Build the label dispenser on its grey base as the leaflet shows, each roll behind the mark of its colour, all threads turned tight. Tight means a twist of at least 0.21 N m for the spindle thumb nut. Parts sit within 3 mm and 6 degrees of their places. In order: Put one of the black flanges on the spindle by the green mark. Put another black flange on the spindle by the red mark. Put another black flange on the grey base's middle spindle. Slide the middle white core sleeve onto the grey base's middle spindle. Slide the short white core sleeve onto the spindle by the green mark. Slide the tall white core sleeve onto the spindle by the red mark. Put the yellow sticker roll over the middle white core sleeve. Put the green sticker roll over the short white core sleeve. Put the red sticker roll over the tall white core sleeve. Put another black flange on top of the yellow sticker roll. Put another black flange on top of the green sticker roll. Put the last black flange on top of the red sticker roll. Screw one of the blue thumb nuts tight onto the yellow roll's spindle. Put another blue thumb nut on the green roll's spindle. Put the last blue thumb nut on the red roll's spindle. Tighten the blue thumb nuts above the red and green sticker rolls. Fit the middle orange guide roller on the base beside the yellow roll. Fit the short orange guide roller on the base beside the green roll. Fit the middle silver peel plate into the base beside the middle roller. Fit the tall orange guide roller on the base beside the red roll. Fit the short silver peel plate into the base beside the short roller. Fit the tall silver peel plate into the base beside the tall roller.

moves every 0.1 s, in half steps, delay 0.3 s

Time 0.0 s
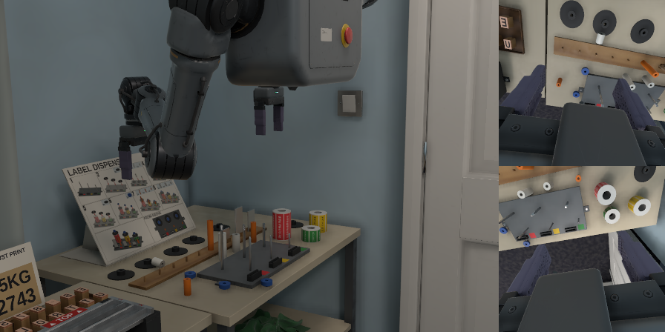C510 R513553688500600500552500585094e578452696 L427572630500600500552500585094e458546551

hold
R500496500 L500496500
R500484500e500484500 L500484500e500484500
R500470500e500468500 L500468500e500468500
R500458500e500458500 L498456502e500458500
R500448500e502454498 L500450500e498456502
R500450500e502454498 L500450500e498456502
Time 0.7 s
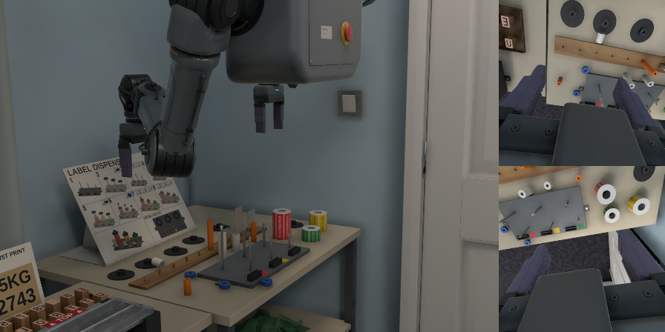C510 R513550688500600500552500585094e578451696 L427569630500600500552500585094e457545551

R500458500e500458500 L500458500e500458500
R500460500e500458500 L500460500e500458500
R500458500e500458500 L500460500e500458500
R500458500e500458500 L500458500e500458500
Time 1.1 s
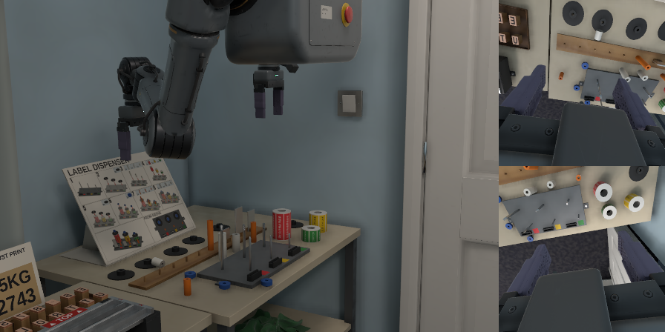C510 R513540688500600500552500585094e579441696 L427559631500600500552500585094e457535552

R500460500e500460500 L500460500e500460500
R500462500e500462500 L500462500e500462500
R500470500e498466502 L500470500e502464498
R500484500e497478505 L500484500e504472497
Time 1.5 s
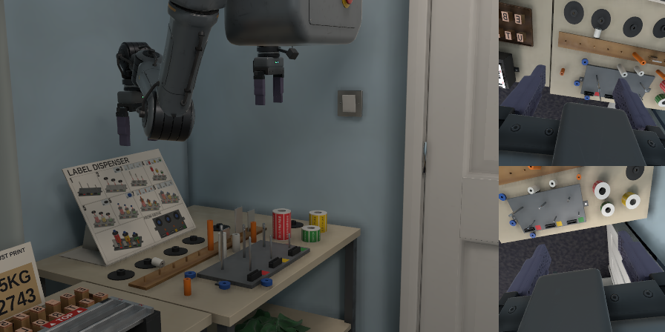C510 R513530688500600500552500585094e579431696 L427550631500600500552500585094e457526552

hold
hold
hold
hold
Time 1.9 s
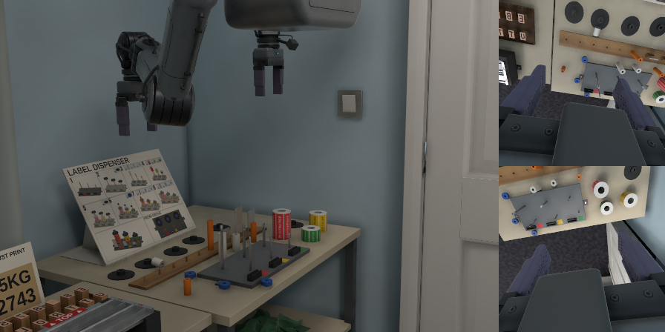C510 R513525688500600500552500585094e578424696 L427545631500600500552500585094e458518551

R500498500500500500460 L502498498500500500460
R500498500500500500460 L509506484500502500460
R500500500500500500460 L519514468500504500460
L533526443500506500500
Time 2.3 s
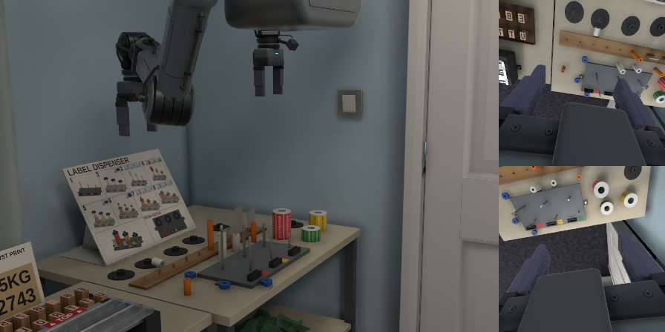C510 R513525688500600500552500585094e578424696 L427544630500600500552500585094e458518551

L542534426500510500460
R502500498500500500460 L548540416500512500460
R500500500500500500460 L548540418500510500460
R500500500500500500460 L548540418498510498467
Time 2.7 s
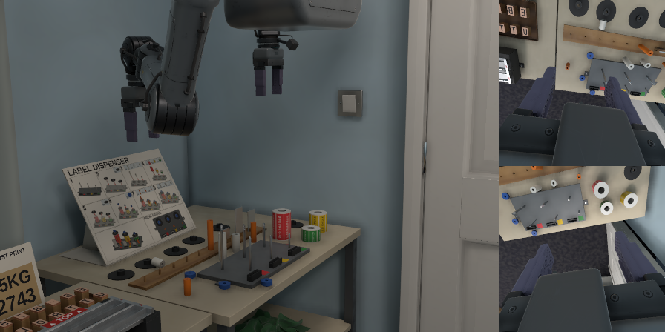C510 R512525688500600500552500585079e578424696 L432549621500600500556500583061e460522544

R500500500500500500460 L546538417498510498500
R500498500500500500460 L546538417500510500500
R500500500500500500468 L548540416500510500500
L548540418500512500500
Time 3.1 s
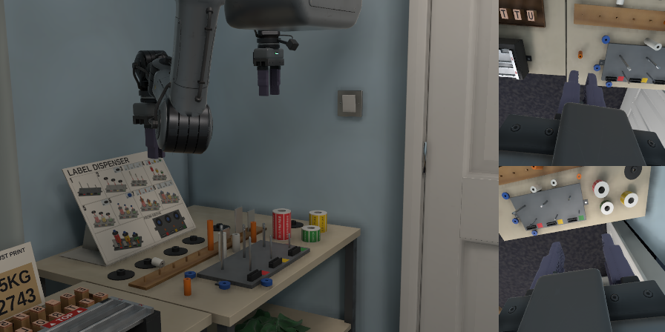C510 R513525688500600500552500585039e578424696 L444558601500600500563500578004e470529518

L548538418500512500500
L548538416500510500500
L545536421500510500500
L534528439498508500500
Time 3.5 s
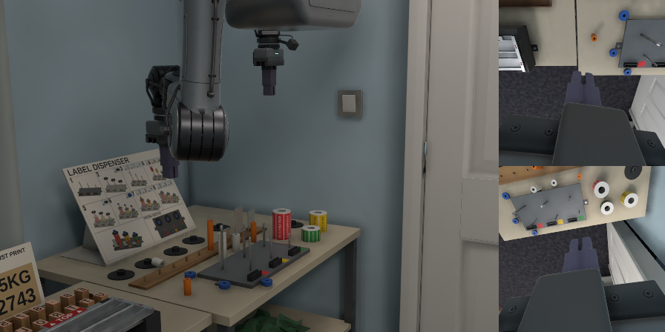C510 R513525688500600500552501585004e578424696 L455567582500600500569500572004e478527497

L523520459
L511510480500502500500
hold
hold
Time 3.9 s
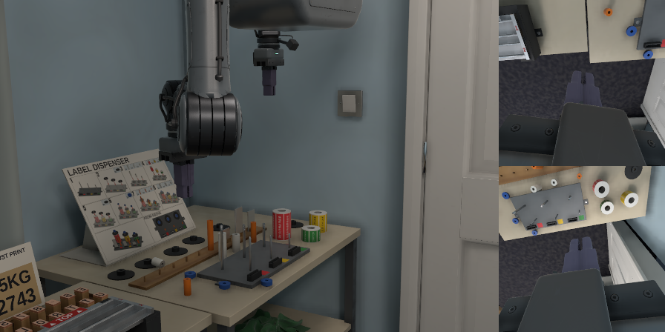C510 R513525688500600500552500585004e578424696 L462573569499600500573500568004e483522481

hold
hold
R498500498
R493506497501496504500
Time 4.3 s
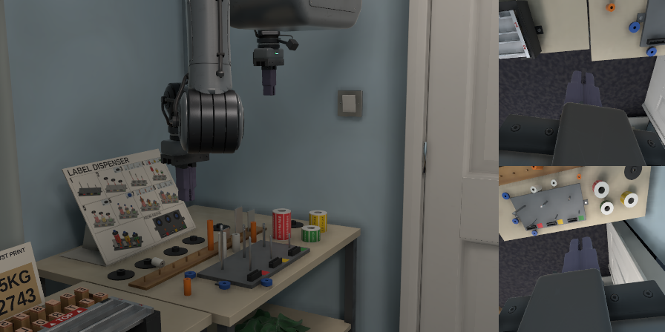C510 R513525688500600500552500585004e578424696 L463574568500600500574500567004e483522480

R484512493499494506500
R478518488498490511500
R471524485499488514500
R462530480497486519500
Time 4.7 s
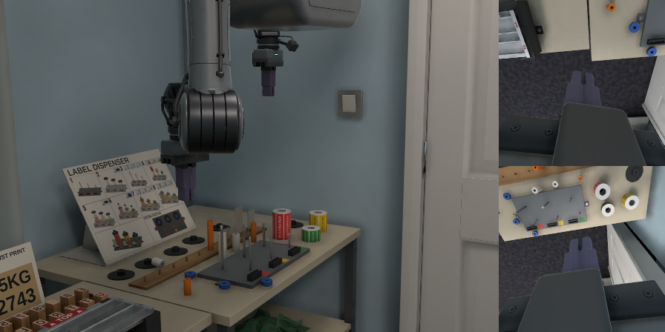C510 R511526687497600499550502586004e578426697 L463574568500600500574500568004e483522480

R455534477498484521500e515560503
R451534474500484524500e516568499
R446534473503486526500e517572493
R440534470503486528500e517578493
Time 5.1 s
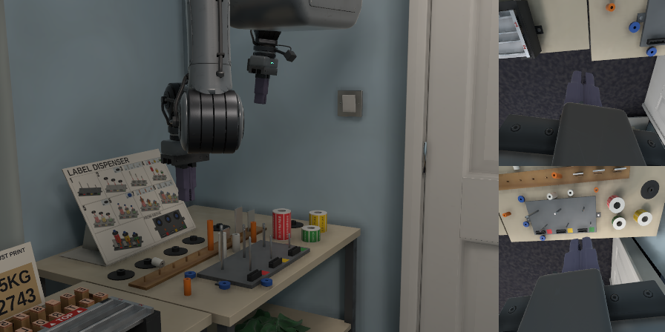C510 R504532684486599497541508591004e580432697 L463574568500600500574500568004e483522480

R438532470505488530500e518582487
R440530472508490531500e518584476
R446530473511494528500
R447526477513498526500e520590464
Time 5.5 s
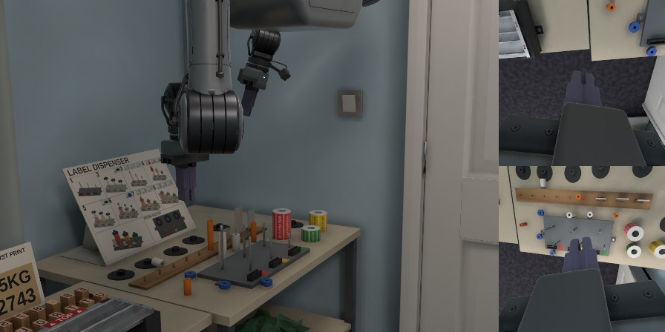C510 R490540677464593496527514595004e584454696 L463574568500600500574500568004e483522480

R454524480514502522500e520594454
R464526482515508518500e520594444
R473526485517512513500e521590435
R485528486516514507500e520586427
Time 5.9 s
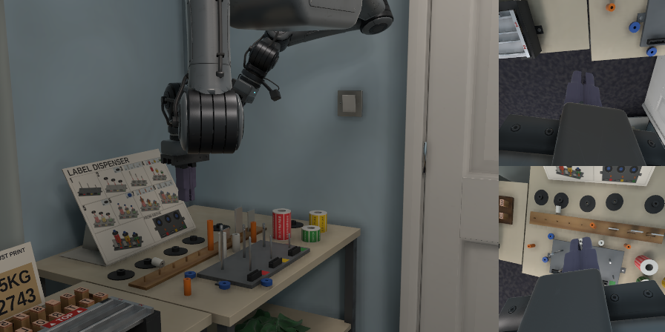C510 R479546671447585504523510597004e589474687 L463574568500600500574500568004e483522480

R498532488512516500500e518582420
R510534486511516494500e515576412
R519536482508516488500e512570406
R528540477505518483500e507562403
